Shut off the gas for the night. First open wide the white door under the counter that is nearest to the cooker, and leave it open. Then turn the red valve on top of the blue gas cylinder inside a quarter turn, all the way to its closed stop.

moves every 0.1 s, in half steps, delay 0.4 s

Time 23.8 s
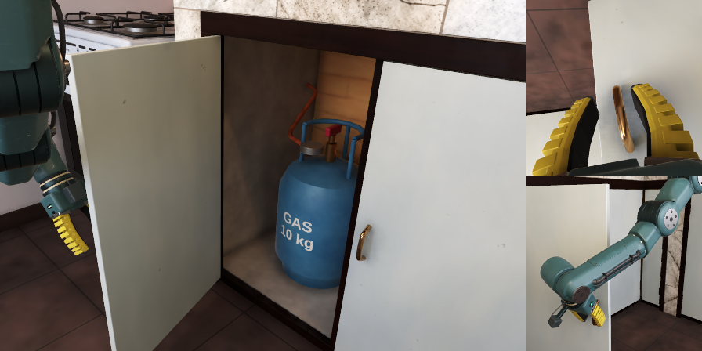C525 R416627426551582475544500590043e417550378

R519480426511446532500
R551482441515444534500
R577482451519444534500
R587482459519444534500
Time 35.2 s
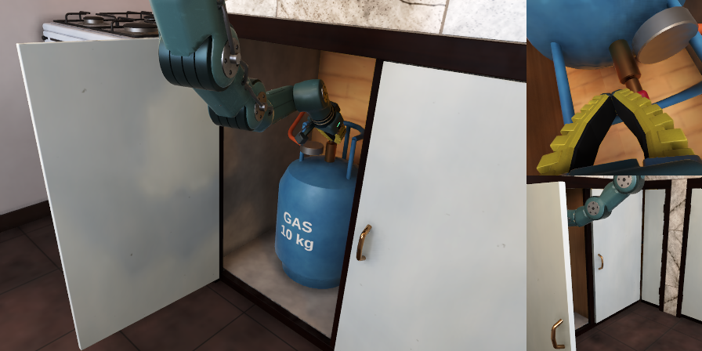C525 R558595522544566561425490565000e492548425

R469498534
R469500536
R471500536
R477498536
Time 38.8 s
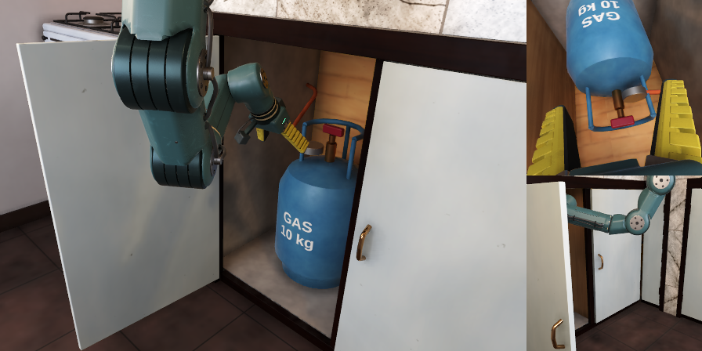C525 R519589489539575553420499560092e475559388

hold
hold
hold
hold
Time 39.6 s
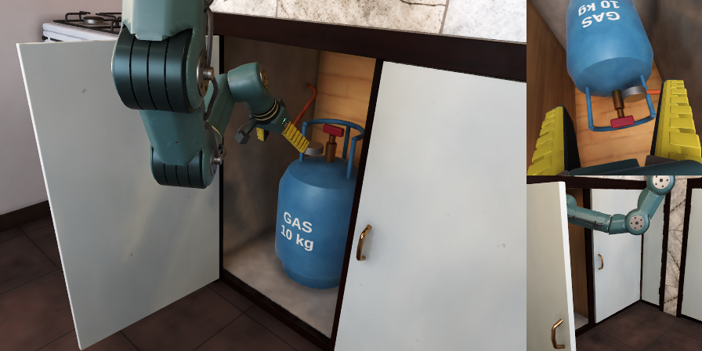C525 R519589489539575553420500560092e475559388

done
